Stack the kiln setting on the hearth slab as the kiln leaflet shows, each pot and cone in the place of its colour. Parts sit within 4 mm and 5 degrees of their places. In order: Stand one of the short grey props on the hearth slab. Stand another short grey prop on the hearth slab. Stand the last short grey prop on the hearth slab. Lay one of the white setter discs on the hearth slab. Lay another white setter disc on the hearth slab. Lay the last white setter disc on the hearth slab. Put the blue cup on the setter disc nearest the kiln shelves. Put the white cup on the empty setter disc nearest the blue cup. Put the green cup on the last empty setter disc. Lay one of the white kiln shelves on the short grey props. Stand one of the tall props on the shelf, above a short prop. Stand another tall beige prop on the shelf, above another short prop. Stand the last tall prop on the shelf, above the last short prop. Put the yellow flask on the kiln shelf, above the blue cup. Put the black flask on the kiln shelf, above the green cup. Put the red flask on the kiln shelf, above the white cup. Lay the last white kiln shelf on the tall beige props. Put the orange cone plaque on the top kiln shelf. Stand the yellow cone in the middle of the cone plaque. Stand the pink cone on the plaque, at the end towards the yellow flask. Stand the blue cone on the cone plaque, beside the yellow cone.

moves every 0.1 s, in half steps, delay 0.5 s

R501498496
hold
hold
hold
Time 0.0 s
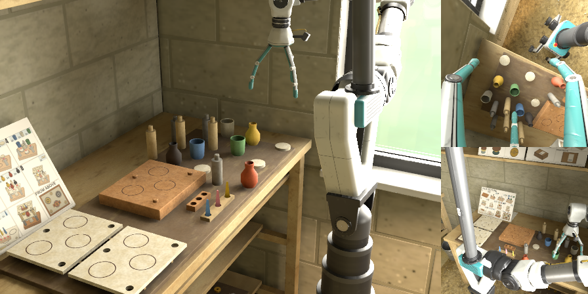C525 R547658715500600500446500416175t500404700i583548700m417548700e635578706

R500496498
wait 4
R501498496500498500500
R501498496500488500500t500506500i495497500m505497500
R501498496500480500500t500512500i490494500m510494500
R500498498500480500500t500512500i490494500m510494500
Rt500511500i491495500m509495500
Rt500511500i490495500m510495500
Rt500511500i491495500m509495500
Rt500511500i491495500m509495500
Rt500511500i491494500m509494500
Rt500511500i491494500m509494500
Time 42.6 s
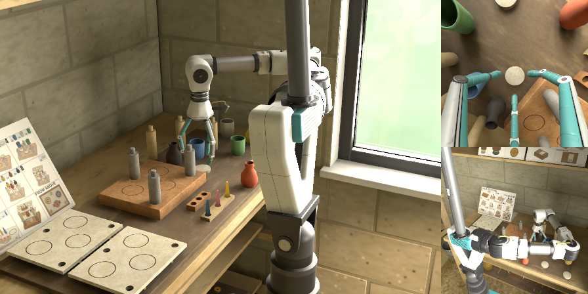C525 R481709684500600500458500409068t500459699i535520699m465520700e566634708

R504538496e504502500
R504548496
R502544496500500500500t500502500i498499500m502498500
R500530496t500505500i496497500m504497500
R502518496m504497500
Rt500505500i496497500m505498500
Rt500505500i496498500m505498500
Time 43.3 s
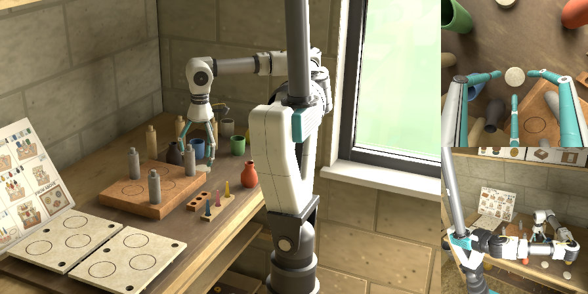C525 R481712684500600500458500409068t500459699i535520699m465520700e566635708

Rt500505500i495498500m505498500
Rt500505500i495498500m505497500
Rt500501500i499499500m501499500
Rt500504499i494496498m507496498
Rt500509498i488493497m512493497
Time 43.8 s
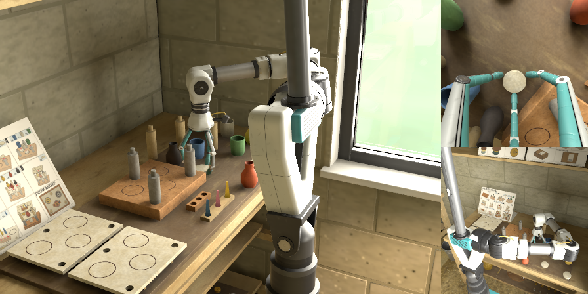C525 R481718684500600500458500409057t500466699i530517700m470517700e566636708

Rt500511497i486492496m515491496
R500486498
R500466498
R496434496500502500500
R493402493500506500500
R482380488500510500500
R472368481500512498500
R452372471500514498500
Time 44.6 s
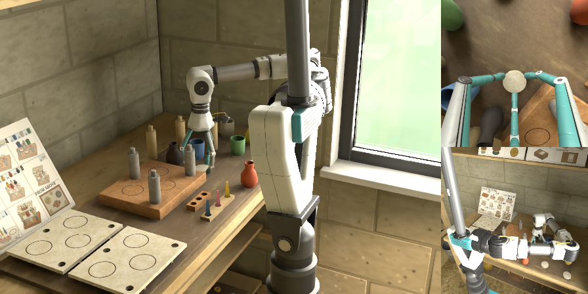C525 R481717684500600500458500409050t500469699i527516699m473516700e566635708

R431384462500516498500
R409412448500518500500e393470496
R392444440500518500500
R386486437502518500500
R386524437502516500500
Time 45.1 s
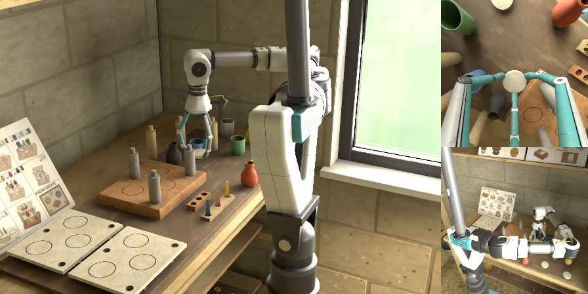C525 R478697682500600500454500411050t500469699i527516699m473516700e561631708

R403562445500516500500
R427592458500516502500
R454600471500514502500
R476590485
R491566491i487491496
